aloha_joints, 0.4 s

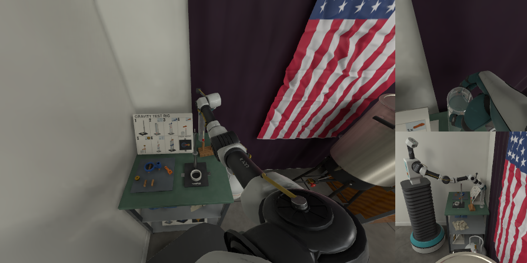R joints 55 23 40 5 -51 54, 696 -507 285, 43 25 -87, 51 -86 0, 44, tips 15 17 124, 24 75 125, 5 76 125, -10 40 58, -21 40 53. Torso joints 449. Base. Head -33 42. Camera 63 -51 799, 62 -41 -67, -55 -84 0
[0.964, 0.403, 0.695, 0.090, -0.894, 0.951, 0.46, 0.015, 0.017, 0.124, 0.024, 0.075, 0.125, 0.005, 0.076, 0.125, -0.010, 0.040, 0.058, -0.021, 0.040, 0.053, 0.449, 0.000, 0.000, 0.000, -0.582, 0.733]

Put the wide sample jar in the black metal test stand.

[0.965, 0.409, 0.739, 0.094, -0.940, 0.951, 0.30, 0.017, 0.051, 0.114, 0.022, 0.057, 0.121, 0.005, 0.059, 0.120, -0.010, 0.041, 0.057, -0.021, 0.040, 0.052, 0.449, 0.000, 0.000, 0.000, -0.581, 0.733]
